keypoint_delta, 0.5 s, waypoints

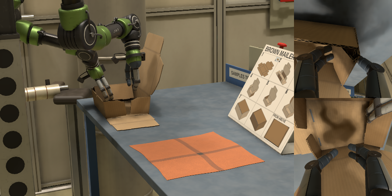R -70 425 1896, -5 96 26, -30 -27 92, 25, tips 0 -21 145, 12 21 147, -12 21 147. L -189 500 2025, 37 93 2, -28 9 96, 41, tips 0 26 144, 12 -35 146, -12 -30 146. Base. Camera 536, -1 25 97, 100 4 0

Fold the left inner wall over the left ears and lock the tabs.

R485499565490497512498500497t500506499i500495499m500495499 L500502500505498487496501516t500496499i500503500m500504500 B500500500
